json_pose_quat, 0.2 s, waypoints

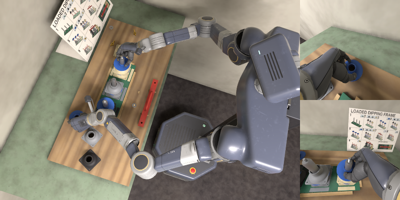R 589 -120 152, 17 47 -87, 94 -33 1, 21, tips 16 21 124, 15 69 126, 7 45 63, -10 43 56, -22 41 51. L 717 207 42, 39 -32 -87, -63 -77 0, 27, tips 15 -18 124, 15 -75 125, 6 -43 74, -10 -40 66, -22 -39 59. Base. Camera 378 457 1343, 1 -34 -94, -95 -30 10
{"right": {"position": [0.589, -0.120, 0.152], "rotation": [0.146, -0.787, -0.560, -0.213], "gripper": 0.021, "thumb": [0.016, 0.021, 0.124], "index": [0.015, 0.069, 0.126], "middle": [0.007, 0.045, 0.063], "ring": [-0.010, 0.043, 0.056], "little": [-0.022, 0.041, 0.051]}, "left": {"position": [0.717, 0.207, 0.042], "rotation": [0.087, 0.910, -0.325, 0.243], "gripper": 0.027, "thumb": [0.015, -0.018, 0.124], "index": [0.015, -0.075, 0.125], "middle": [0.006, -0.043, 0.074], "ring": [-0.010, -0.040, 0.066], "little": [-0.022, -0.039, 0.059]}, "base": [0.000, 0.000, 0.000]}

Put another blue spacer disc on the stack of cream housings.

{"right": {"position": [0.590, -0.120, 0.152], "gripper": 0.029, "thumb": [0.016, 0.014, 0.124], "index": [0.015, 0.078, 0.126], "middle": [0.007, 0.044, 0.066], "ring": [-0.010, 0.042, 0.058], "little": [-0.022, 0.040, 0.053]}, "left": {"position": [0.716, 0.207, 0.036], "gripper": 0.021, "thumb": [0.015, -0.021, 0.124], "index": [0.015, -0.070, 0.125]}}
